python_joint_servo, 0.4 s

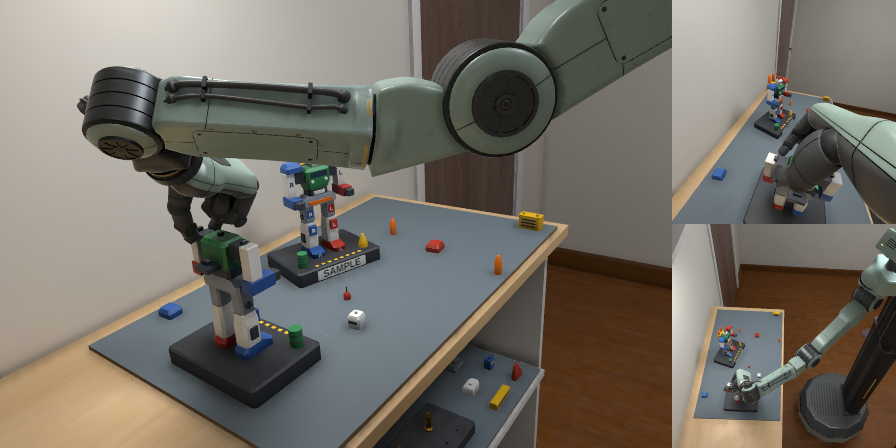R joints -40 56 43 -48 -106 133, 732 304 217, 47 -8 -88, -9 -99 4, 10, tips 20 35 148, 21 74 151, 8 54 76, -14 52 67. Torso joints 693. Base. Camera 137 724 476, 61 -71 -36, -78 -62 -8
arm.servo_j([-0.691, 0.969, 0.754, -0.838, -1.853, 2.325])
arm.gripper.move(0.010)
arm.move_thumb(0.020, 0.035, 0.148)
arm.move_index(0.021, 0.074, 0.151)
arm.move_middle(0.008, 0.054, 0.076)
arm.move_ring(-0.014, 0.052, 0.067)
torso.move(0.693)
base.move(0.000, 0.000, 0.000)

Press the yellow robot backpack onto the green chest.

arm.servo_j([-0.669, 0.884, 1.044, -0.877, -1.945, 2.108])
arm.gripper.move(0.022)
arm.move_thumb(0.020, 0.026, 0.148)
arm.move_index(0.019, 0.084, 0.150)
arm.move_middle(0.008, 0.053, 0.081)
arm.move_ring(-0.013, 0.049, 0.074)
